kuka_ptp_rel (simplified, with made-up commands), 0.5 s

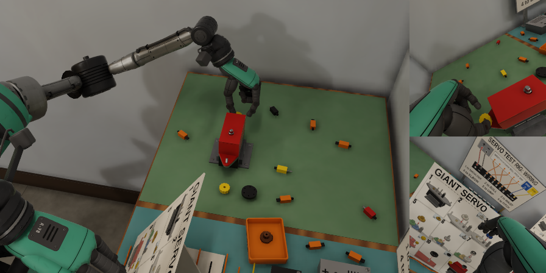R joints 120 38 -54 114 -103 115 -114, 485 -105 1053, 0 0 -100, 100 0 0, 96, tips 15 -12 123, 21 106 124, 4 106 125, -13 107 122, -28 104 102. L joints 67 61 -14 79 72 -82 4, 629 463 877, 1 -22 -98, -100 -2 -1, 14, tips 20 -26 124, 15 -66 125, 6 -44 75, -10 -40 66, -22 -39 59. Torso joints 98. Base. Camera 727 -358 1645, -16 67 -72, 98 22 -1

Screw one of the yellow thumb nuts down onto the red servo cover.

R: PTP_REL {A1 0.07, A2 0.12, A3 0.15, A4 0.14, A5 0.14, A6 0.08, A7 0.04}
L: PTP_REL {A1 -6.50, A2 4.38, A3 1.71, A4 10.12, A5 -4.75, A6 2.06, A7 17.96}
L: GRIP(16.8)
L: SET_thumb({thumb_x -4.4, thumb_y 5.4, thumb_z -0.9})
L: SET_index({index_x 0.3, index_y -3.4, index_z -0.1})
